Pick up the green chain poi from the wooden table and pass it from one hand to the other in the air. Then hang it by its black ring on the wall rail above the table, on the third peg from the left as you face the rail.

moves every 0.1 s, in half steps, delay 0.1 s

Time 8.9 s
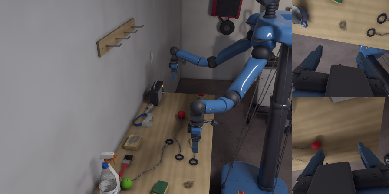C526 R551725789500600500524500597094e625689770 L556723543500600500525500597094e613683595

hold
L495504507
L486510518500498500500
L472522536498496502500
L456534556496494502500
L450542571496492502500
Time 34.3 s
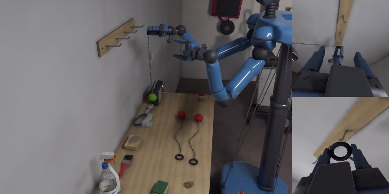C526 R496607722401493489487561578059e612664738 L538615638426495567506400499081e609692613

R453490478
R456492489
R460494503
R461498511
R461500513
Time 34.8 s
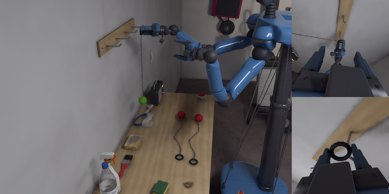C526 R484605718401493489487561578059e608650737 L538615637426495567506400499081e609692613

R461506511
R463512509
R472518503
R480518500
R488514501
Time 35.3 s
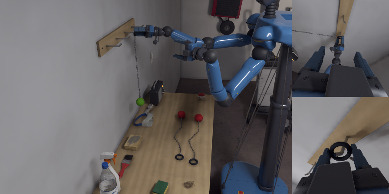C526 R474609721401493489487561578059e607638739 L538615637426495567506400499081e609692613

R494506501
R496502500
hold
hold
hold
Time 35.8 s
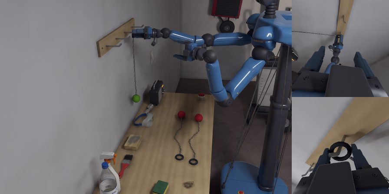C526 R472610721401493489487561578059e607634739 L538615637426495567506400499081e609692613

hold
R500500500500500500529
hold
hold
R502496502
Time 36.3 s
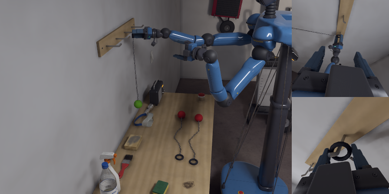C526 R472611721401493489487561578059e607634739 L538615637426495567506400499081e609692613

hold
hold
R504500500
R514500502
R529502503
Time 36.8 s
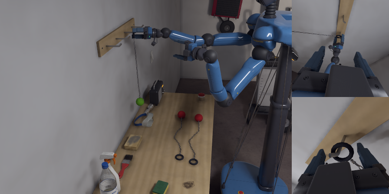C526 R472610721401493489487561578088e607638739 L538615637426495567506400499081e609692613

R547504506
R559504507
R571504507
R588502509
R592504509
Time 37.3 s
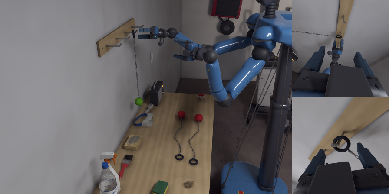C526 R488611723401493489487561578088e612664739 L538615637426495567506400499081e608692613

R586504508
R567504508
R545502505
R522500501
hold
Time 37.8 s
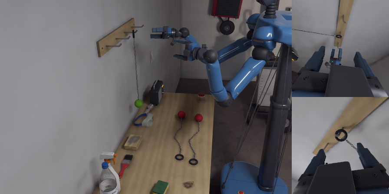C526 R506612725401493489487561578088e617676740 L538615637426495567506400499081e609692613

R500500500
hold
hold
hold
hold
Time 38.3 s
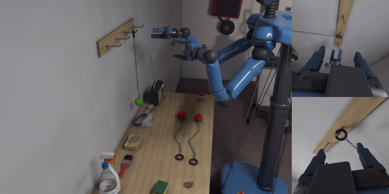C526 R507613725401493489487561578088e617677740 L538615637426495567506400499081e609692613

hold
hold
hold
hold
hold
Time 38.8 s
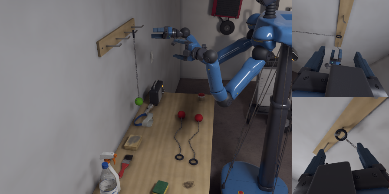C526 R506613725401493489487561578088e617677740 L538615637426495567506400499081e609692613

hold
hold
hold
hold
hold
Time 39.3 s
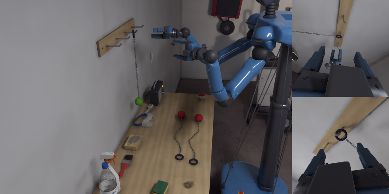C526 R507613725401493489487561578088e617677740 L538615637426495567506400499081e609692613

done
